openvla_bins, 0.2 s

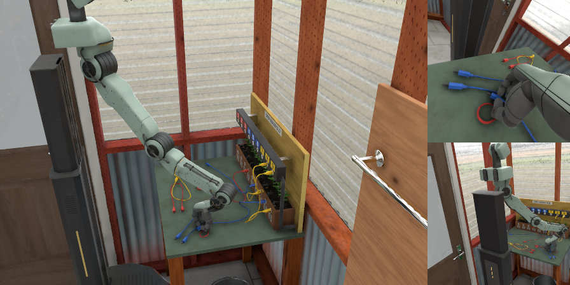R -56 380 1732, -8 92 37, -60 -34 72, 0, tips 22 41 129, 24 68 131, 8 53 89, -13 48 79. Base. Camera 1121, -2 -89 -45

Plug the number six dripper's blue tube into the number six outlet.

128 125 126 128 128 128 0 129 130 126 128 127 127 128 128 126 128 128 126 128 128 128
